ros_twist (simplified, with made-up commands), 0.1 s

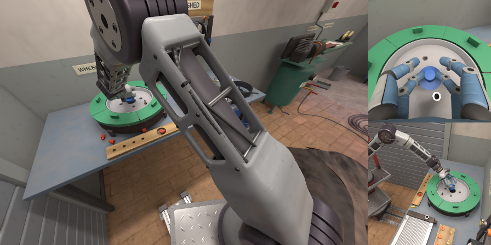R 964 442 148, 79 10 -60, 13 -99 0, 40, tips 18 -28 147, 18 28 146, -18 18 149, -18 -18 149. Base. Camera 303 181 551, 69 -8 -72, -11 -99 0

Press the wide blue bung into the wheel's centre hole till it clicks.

twist: {linear: {x: 0.046, y: 0.003, z: -0.036}, angular: {x: 0.00, y: 0.00, z: 0.00}}
gripper: {position: 0.040}
thumb: {thumb_x: 0.000, thumb_y: 0.000, thumb_z: 0.000}
index: {index_x: 0.000, index_y: 0.000, index_z: 0.000}
middle: {middle_x: 0.000, middle_y: 0.000, middle_z: 0.000}
ring: {ring_x: 0.000, ring_y: 0.000, ring_z: 0.000}
cmd_vel: {linear: {x: 0.000, y: 0.000}, angular: {z: 0.00}}
